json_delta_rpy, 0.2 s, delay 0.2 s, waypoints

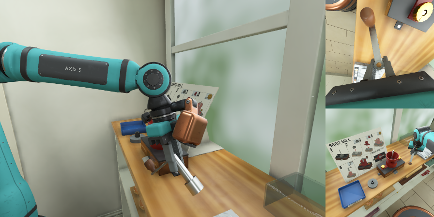R 507 -254 94, 15 -23 -96, 85 53 0, 22. Camera 328 -615 334, 36 91 -22, 93 -38 -3

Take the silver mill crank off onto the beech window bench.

{"arm": {"position": {"x": -0.3, "y": -1.5, "z": -8.0}, "rotation": {"roll": -0.6, "pitch": 0.1, "yaw": -0.9}, "grip": 0.09}}
